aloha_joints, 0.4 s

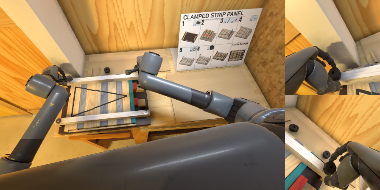R joints 19 35 -50 111 3 -75 64, 532 -101 96, 1 0 -100, 100 -5 1, 22, tips 17 21 124, 26 74 125, 6 45 64, -14 42 56. L joints 0 37 -22 107 -3 -55 58, 572 303 97, 22 0 -98, -93 -29 -21, 22, tips 16 -20 123, 26 -73 125, 6 -45 63, -13 -42 57. Torso joints 834. Base. Head -12 63. Camera 110 -14 679, 44 -9 -89, -21 -98 0
[-0.008, 0.647, -0.391, 1.862, -0.060, -0.964, 1.010, 0.23, 0.016, -0.020, 0.123, 0.026, -0.073, 0.125, 0.006, -0.045, 0.063, -0.013, -0.042, 0.057, 0.329, 0.606, -0.872, 1.930, 0.054, -1.315, 1.115, 0.23, 0.017, 0.021, 0.124, 0.026, 0.074, 0.125, 0.006, 0.045, 0.064, -0.014, 0.042, 0.056, 0.834, 0.000, 0.000, 0.000, -0.209, 1.102]

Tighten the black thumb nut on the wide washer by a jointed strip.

[0.190, 0.281, -0.397, 1.603, -0.515, -1.565, 1.530, 0.17, 0.017, -0.025, 0.123, 0.026, -0.068, 0.125, 0.006, -0.044, 0.075, -0.013, -0.041, 0.066, 0.418, 0.833, -0.889, 1.963, 0.519, -0.939, 0.554, 0.16, 0.017, 0.025, 0.124, 0.025, 0.068, 0.125, 0.006, 0.043, 0.075, -0.013, 0.040, 0.067, 0.834, 0.000, 0.000, 0.000, -0.211, 1.099]
